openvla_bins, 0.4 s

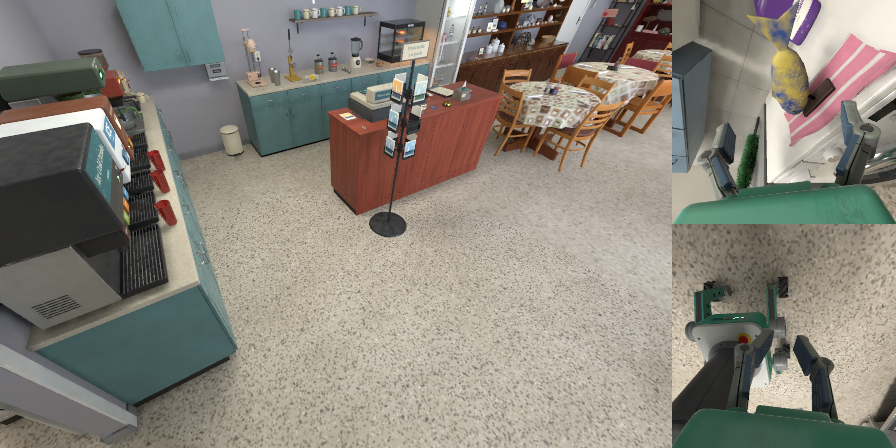R -3761 3405 -1513, 1 73 68, -98 15 -15, 28. L -3436 3261 -1906, 63 67 -40, -58 74 34, 113. Base. Camera 2044, -1 -73 -68

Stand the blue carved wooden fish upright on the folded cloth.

done
